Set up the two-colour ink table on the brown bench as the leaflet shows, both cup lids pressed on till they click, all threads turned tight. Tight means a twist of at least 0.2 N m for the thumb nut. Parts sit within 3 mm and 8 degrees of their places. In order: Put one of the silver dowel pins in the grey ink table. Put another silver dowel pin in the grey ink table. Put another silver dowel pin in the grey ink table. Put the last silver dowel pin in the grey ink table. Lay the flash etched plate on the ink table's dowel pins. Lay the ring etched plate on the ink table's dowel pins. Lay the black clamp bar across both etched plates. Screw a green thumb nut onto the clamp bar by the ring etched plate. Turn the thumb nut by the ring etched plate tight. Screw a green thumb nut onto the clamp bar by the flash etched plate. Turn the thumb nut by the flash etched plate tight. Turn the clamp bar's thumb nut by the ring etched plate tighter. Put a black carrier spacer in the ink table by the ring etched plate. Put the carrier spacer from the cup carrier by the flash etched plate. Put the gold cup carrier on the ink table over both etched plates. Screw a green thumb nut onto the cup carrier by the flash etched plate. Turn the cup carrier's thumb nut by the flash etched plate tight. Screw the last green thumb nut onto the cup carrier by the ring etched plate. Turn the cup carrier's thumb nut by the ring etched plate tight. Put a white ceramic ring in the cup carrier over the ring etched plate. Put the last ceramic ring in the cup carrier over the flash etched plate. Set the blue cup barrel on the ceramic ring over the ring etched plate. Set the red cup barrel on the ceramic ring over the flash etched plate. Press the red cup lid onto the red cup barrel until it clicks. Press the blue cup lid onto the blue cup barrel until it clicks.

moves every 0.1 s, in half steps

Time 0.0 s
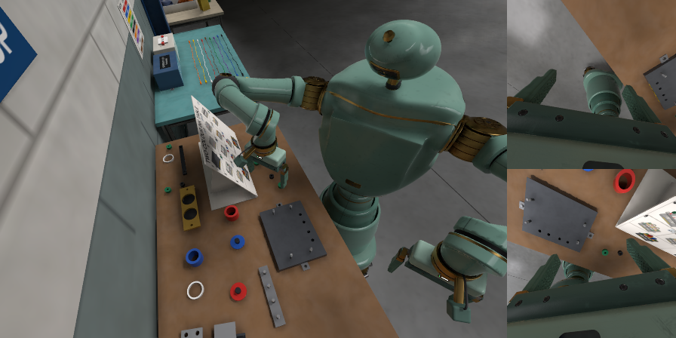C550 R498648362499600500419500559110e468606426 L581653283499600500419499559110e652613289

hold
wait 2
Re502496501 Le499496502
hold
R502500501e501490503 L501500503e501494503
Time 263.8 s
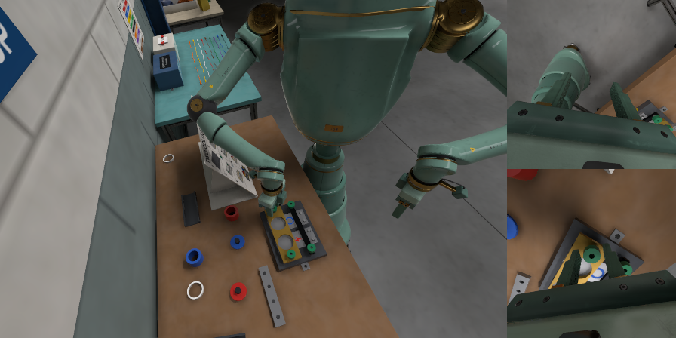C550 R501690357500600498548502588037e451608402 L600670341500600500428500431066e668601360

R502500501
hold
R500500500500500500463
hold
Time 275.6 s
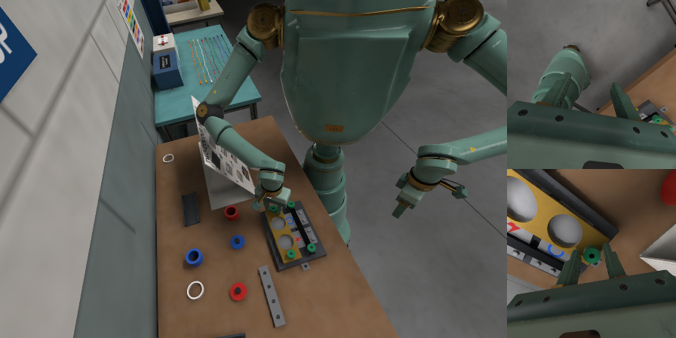C550 R501691356500600499406500533037e454618409 L600670341500600500428500431066e668601360

R499500502500390500500
R499500502500390500500
R500498500500390500500
R502500501500390500500
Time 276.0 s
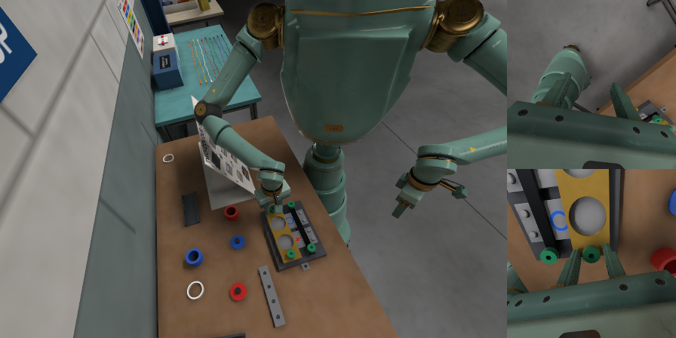C550 R501691356500600499413499451037e453616408 L600670341500600500428500431066e668601360

R500500500500390500500
R499500502500390500500
R499498502500390500500
R500498500500390500500
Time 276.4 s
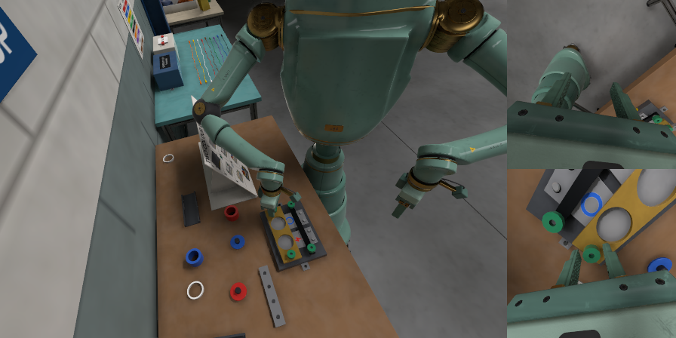C550 R501691357500600499468499405037e453614406 L600670341500600500428500431066e668601360

R500500500500388500500
R502500501500390500500
R502498501500390500500
R500498500498388499500
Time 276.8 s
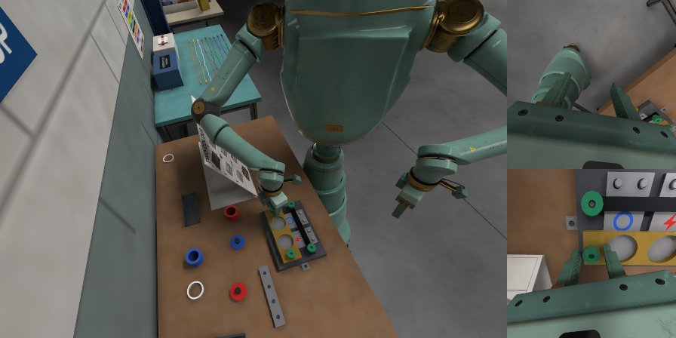C550 R501691357500600499558499419037e452613405 L600670341500600500428500431066e668601360

R499500502498390499500
R500500500499388502500
R500498500499388502500
R500498500500390500500
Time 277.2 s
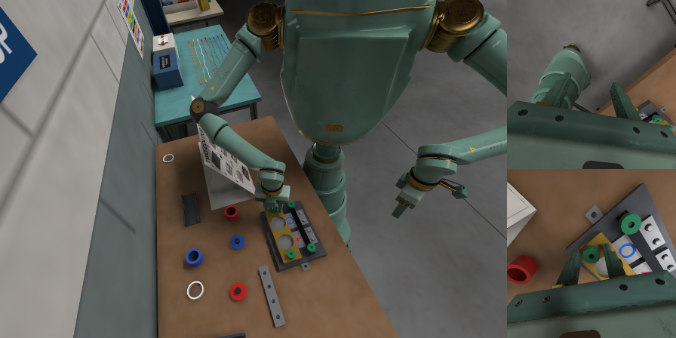C550 R501691357500600499600500491037e452611404 L600670341500600500428500431066e668601360

R500500500500390500500
R500500500500390500500
R500498500500390500500
R499498502500398500500
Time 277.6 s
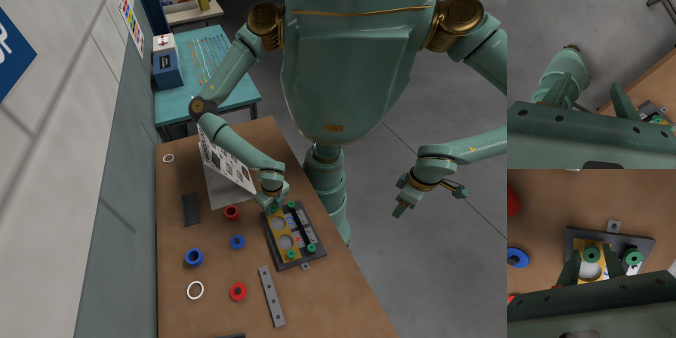C550 R501691356500600499580501560037e452609402 L600670341500600500428500431066e668601360

R499500502500436500500
hold
hold
hold
R502498501500500500463
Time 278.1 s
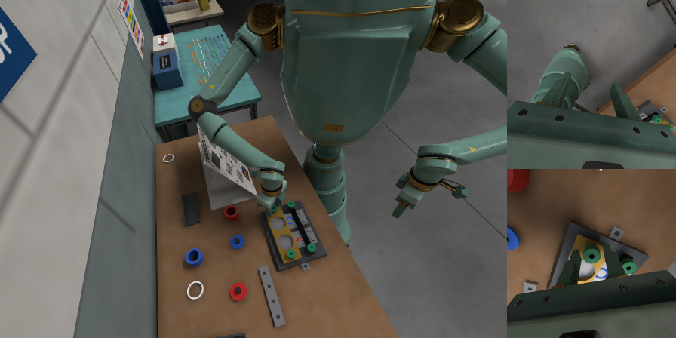C550 R501691357500600499560501580037e452609402 L600670341500600500428500431066e668601360

hold
hold
hold
R500500500500526500500
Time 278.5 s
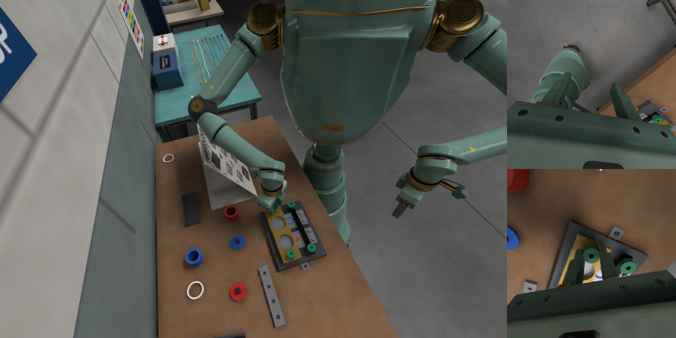C550 R501691357500600499560501580024e452609402 L600670341500600500428500431066e668601360

R500500500500570500500
R500500500500602500500
R500500500500608500500
R500500500500612500500
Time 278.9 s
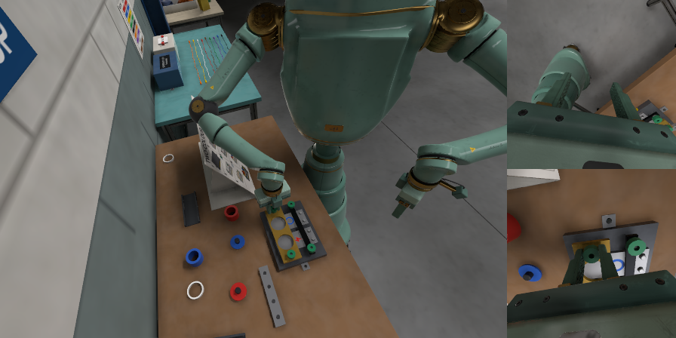C550 R501691357500600499597501526024e452610403 L600670341500600500428500431066e668601360

R500500500500612500500
R500500500500612500500
R500500500498612499500
R500500500498612499500
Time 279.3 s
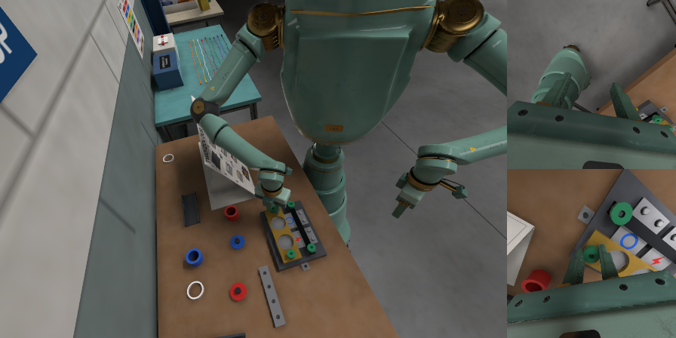C550 R501691357500600499589500454024e452612404 L600670341500600500428500431066e668601361

R500500500500610500500
R500500500500610500500
R500500500498610499500
R500500500500612500500
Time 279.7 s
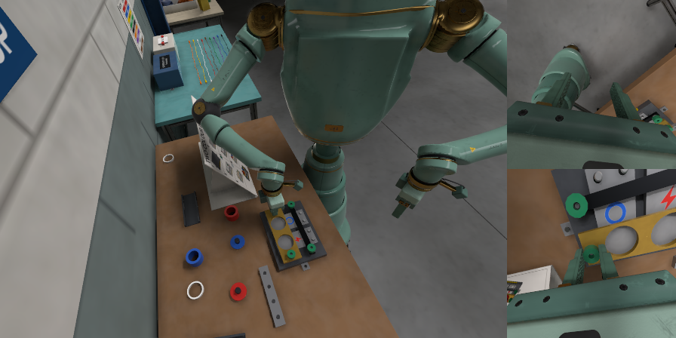C550 R501691357500600499525499403024e453614406 L600670341500600500428500431066e668601361

R500500500500612500500
R500500500498612499500
R500500500498612499500
R500500500500610500500
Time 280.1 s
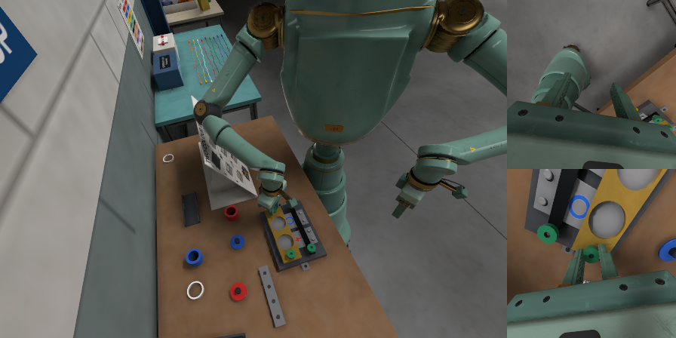C550 R501691357500600499436499424024e453616407 L600670341500600500428500431066e668601360

R500500500500612500500
R500500500498610499500
R500500500500610500500e500504504
R500500500500612500500
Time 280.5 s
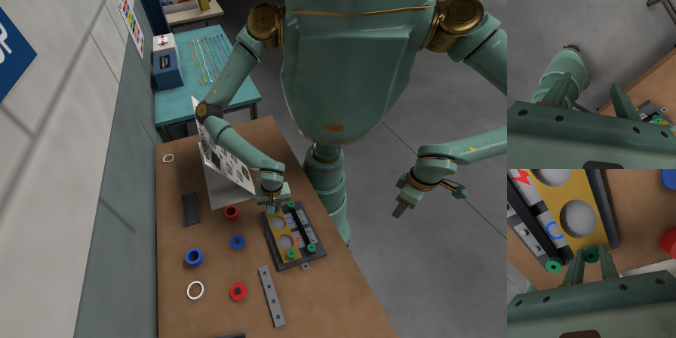C550 R501691357500600499401500487024e454617408 L600670341500600500428500431066e668601360

R500500500500612500500
R500500500500612500500
R500500500500612500500
R500500500500612500500
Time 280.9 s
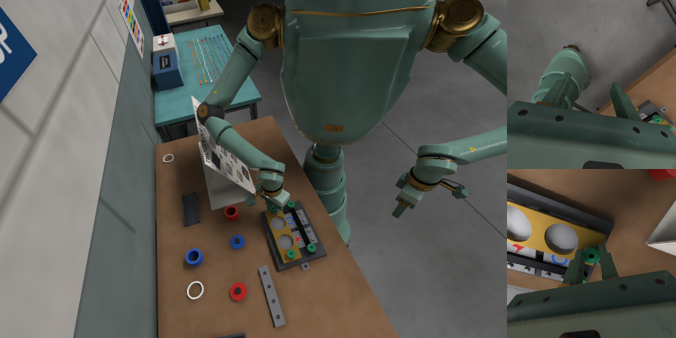C550 R501691357500600499432501573024e455619410 L600670341500600500428500431066e668601360

R500500500500612500500
R502500501500586500500
R502500501500540500500
R502500501500510500500
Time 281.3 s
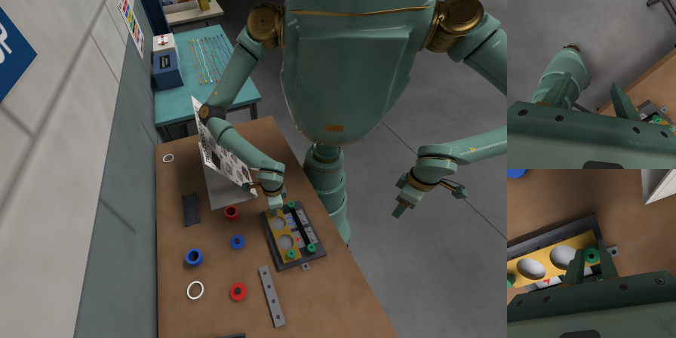C550 R501691357500600499485501599024e455621411 L600670341500600500428500431066e668601360

hold
hold
R500500500500500500513
hold
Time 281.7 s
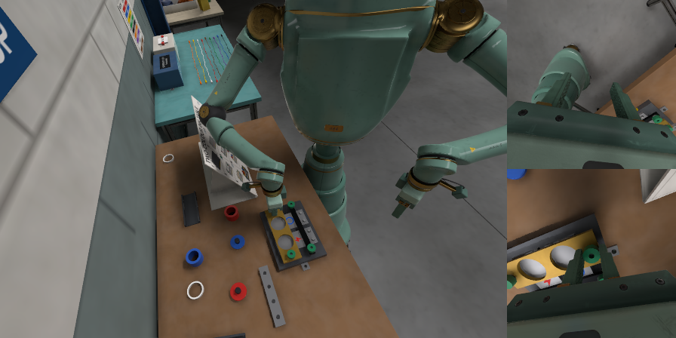C550 R501691357500600499486501599037e455621411 L600670341500600500428500431066e668601360

hold
hold
R501500503500474500500
R502500501500430500500
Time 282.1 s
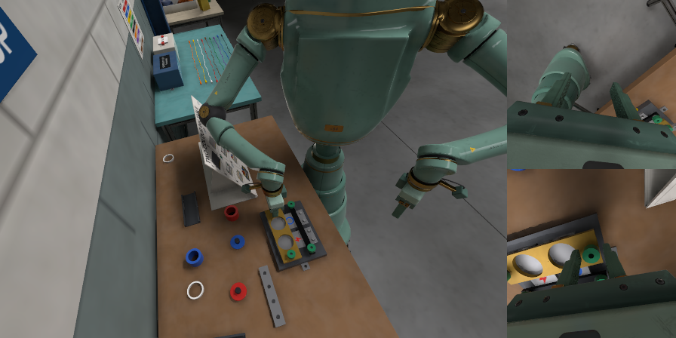C550 R501692357500600499471501596037e455621411 L600670341500600500428500431066e668601360

R500498500500400500500
R498498499500390500500
R499500502500388500500
R499500502500390500500
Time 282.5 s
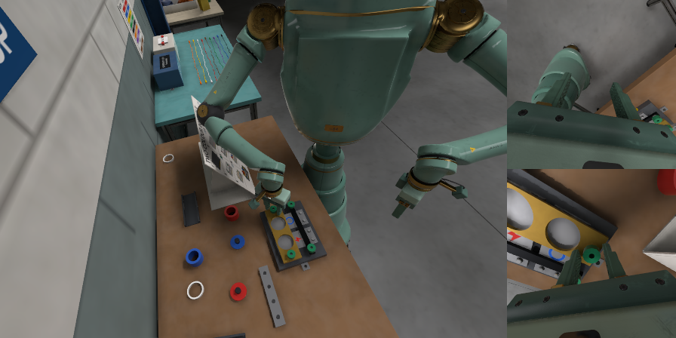C550 R501691357500600499415500552037e455619409 L600670341500600500428500431066e668601360

R500500500500390500500
R500498500500390500500
R500498500500388500500
R500498500500390500500
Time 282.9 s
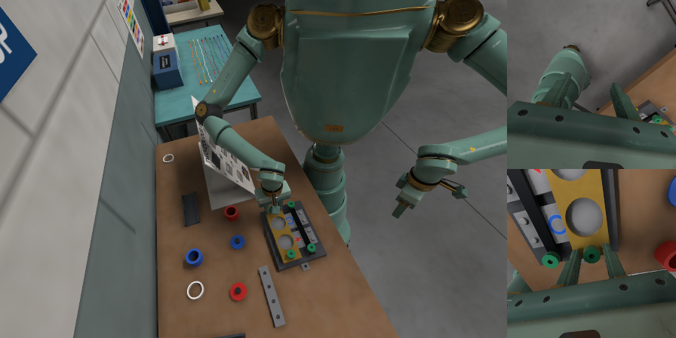C550 R501691356500600499405500470037e454617408 L600670341500600500428500431066e668601360

R499500502500392500500
R500500500500390500500
R499500502500388500500
R502500501500390500500
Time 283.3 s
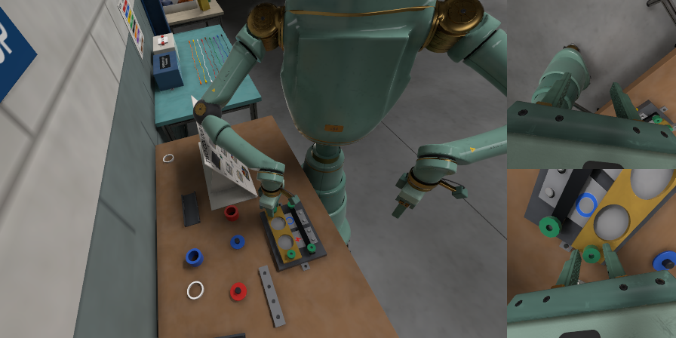C550 R501692357500600499458499409037e453615407 L600670341500600500428500431066e668601360

R500498500500388500500
R500498500500390500500
R499500502500390500500
R500500500498390499500e496486491
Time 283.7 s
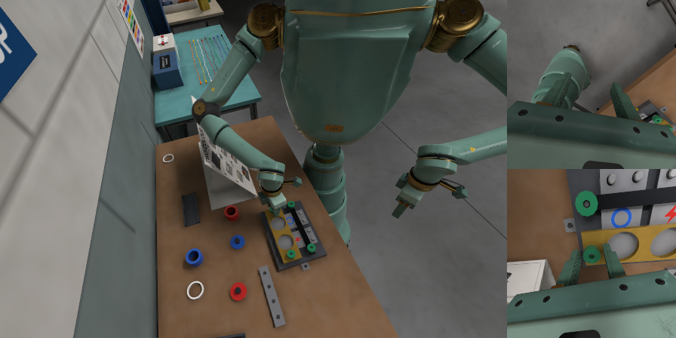C550 R501692357500600499550499414037e453613405 L600670341500600500428500431066e668601360

R500498500498390499500
R500498500500390500500
R499500502500390500500
R502500501500388500500
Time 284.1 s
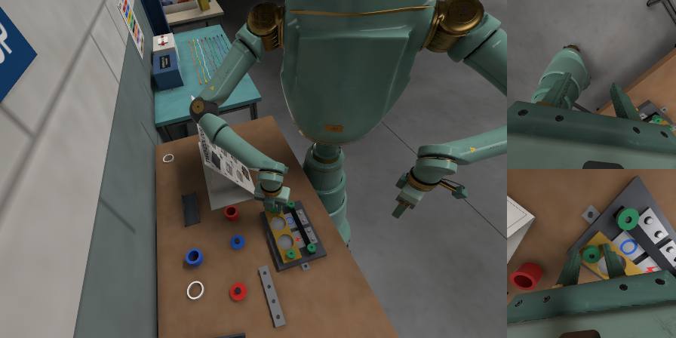C550 R501691357500600499595499469037e452611404 L600670341500600500428500431066e668601360

R502498501500388500500
R500498500500390500500
R499500502500388500500
R499500502498390499500
